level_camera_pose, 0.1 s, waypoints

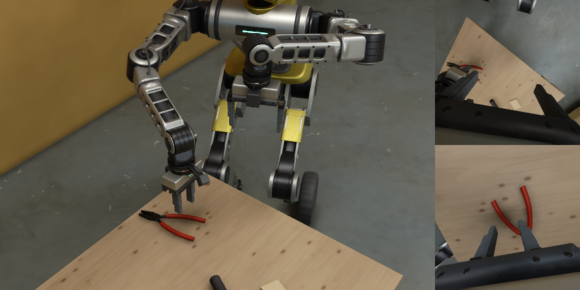R -109 1108 1194, 0 100 0, -58 0 -82, 42. L 79 893 1250, 0 100 0, 97 0 -25, 110. Camera 1174, -1 61 79, 100 2 0
R473777548500600500442500418042 L520723563500600500597500475110

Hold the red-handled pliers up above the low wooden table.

R472777546500600500443500418042
